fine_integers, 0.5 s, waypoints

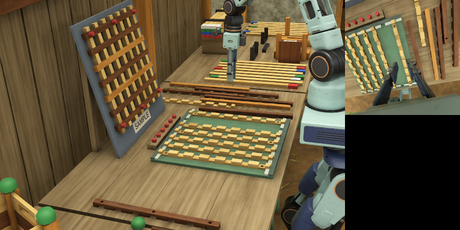R 422 -230 207, 3 7 -100, 0 -100 -7, 31. Base. Camera -4 1531 873, 33 -84 -42, -94 -34 -6
42160,-23050,20657,-30669,52,-451,3110,0,0,0

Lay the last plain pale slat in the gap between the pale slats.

55564,-31324,11405,-31382,126,128,3110,-13,15,0
